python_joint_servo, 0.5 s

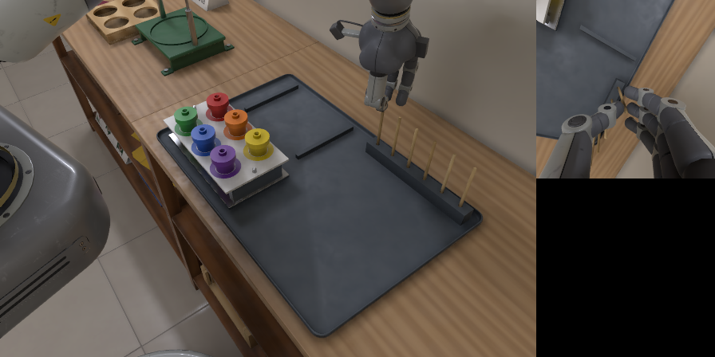R joints 36 59 37 88 -58 43 0, 715 -113 161, 20 3 -98, 97 15 20, 3, tips 0 -14 176, 30 6 177, 0 12 179, -30 10 178. Torso joints 936. Camera 50 -412 690, 50 47 -73, 63 -77 -6
arm.servo_j([0.633, 1.028, 0.641, 1.539, -1.011, 0.742, -0.001])
arm.gripper.move(0.003)
arm.move_thumb(0.000, -0.014, 0.176)
arm.move_index(0.030, 0.006, 0.177)
arm.move_middle(0.000, 0.012, 0.179)
arm.move_ring(-0.030, 0.010, 0.178)
torso.move(0.936)

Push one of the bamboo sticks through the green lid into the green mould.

arm.servo_j([0.563, 0.836, 0.662, 1.803, -1.019, 0.671, 0.256])
arm.gripper.move(0.000)
arm.move_thumb(0.000, -0.013, 0.175)
arm.move_index(0.030, 0.007, 0.178)
arm.move_middle(0.000, 0.008, 0.178)
arm.move_ring(-0.030, 0.011, 0.178)
